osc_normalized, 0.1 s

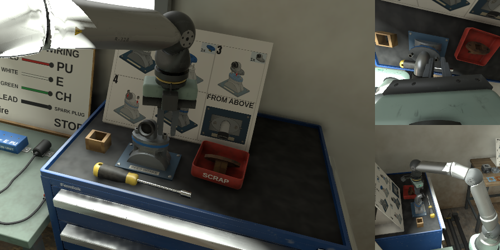R 462 -313 110, 0 0 -100, 26 -96 0, 17. Camera -94 -447 522, 81 13 -57, 23 -97 11

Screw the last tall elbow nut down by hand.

[0.000, 0.000, 0.000, -0.001, 0.000, 0.326, 0.69]
